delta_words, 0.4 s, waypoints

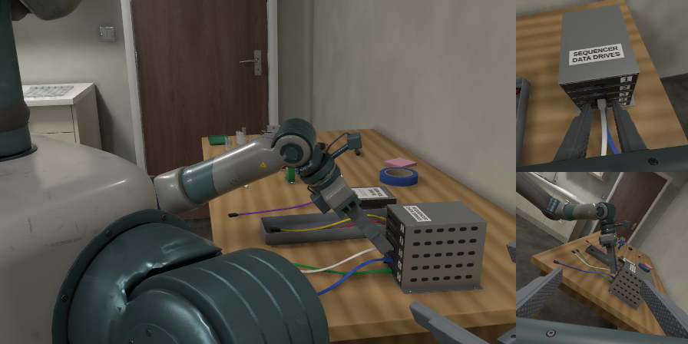R 234 295 505, -27 20 94, 88 -35 32, 128. L 224 420 883, 63 77 5, 8 0 -100, 34. Camera 496, -1 30 95, 100 2 0

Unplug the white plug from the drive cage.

R right 0 tipaway 0 L right 7 down 10 tipaway 0
